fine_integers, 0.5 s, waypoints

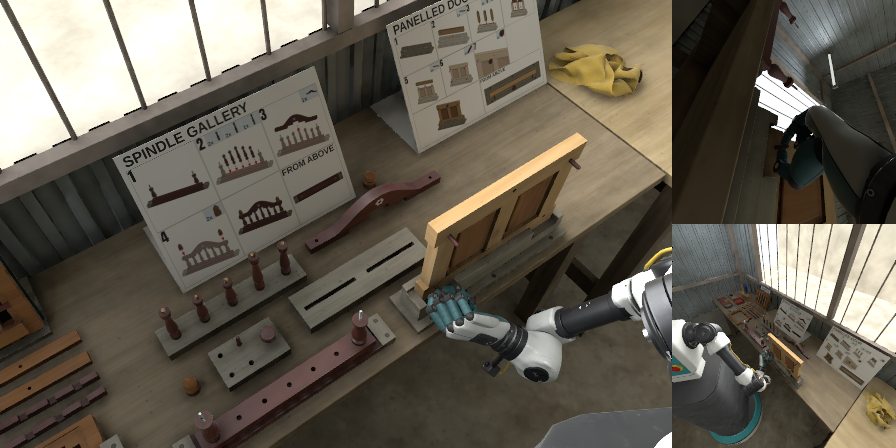R 170 -469 90, 41 -89 22, 82 46 35, 0, tips 18 34 107, 19 52 108, 6 44 67, -10 42 59, -22 41 54. Base. Camera 392 51 1051, -4 -57 -82, -100 8 0
16960,-46922,8997,9455,10060,-6507,0,1803,3396,10688,1947,5236,10778,644,4440,6653,-1009,4167,5860,-2177,4105,5371,0,0,0

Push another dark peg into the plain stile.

17114,-47536,8997,9379,10072,-6493,0,1840,3561,10617,1984,4841,10541,644,4448,6654,-1039,4109,5921,-2136,4102,5371,81,43,9
